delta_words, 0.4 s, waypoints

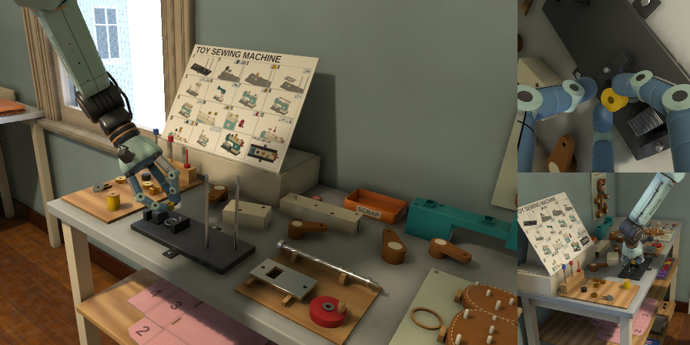R -168 371 754, 60 76 -25, -70 65 30, 18, tips 0 -15 145, 16 7 146, -16 8 146. Base. Camera 435, 2 37 93, 100 -5 0

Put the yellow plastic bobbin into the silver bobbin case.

R right 3 down 17 near 2 cw 3 close 15i496499498m504499498 B500500500
